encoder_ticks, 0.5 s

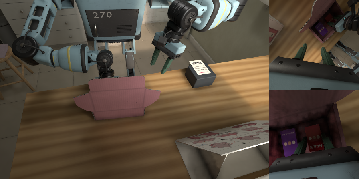R joints 89 22 -91 109 35 -87 89, 477 -46 40, 46 -1 -89, 1 -100 1, 49. L joints 115 49 -80 116 94 -83 11, 470 169 245, 10 -25 -96, -83 -56 6, 49. Torso joints 415. Base. Camera 944 2 683, -63 10 -77, 12 99 3
3057,2301,1010,3294,2448,1053,3057,49,3355,2610,1135,3362,3117,1102,2173,49,415,0,0,2048

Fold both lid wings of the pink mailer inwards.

3116,2313,1058,3354,2529,998,3027,64,3314,2526,1173,3102,3186,1084,1621,44,416,0,0,2048
